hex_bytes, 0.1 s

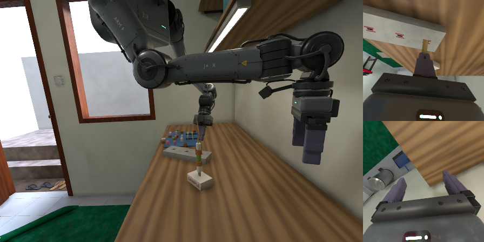R 278 160 361, 0 100 0, 40 0 92, 94. L 85 279 831, -22 88 -41, 88 0 -47, 2. Base. Camera 394, -1 21 98, 100 6 0

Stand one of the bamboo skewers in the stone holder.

8008008008008008000007EA81C8588087C4818FFF800800800
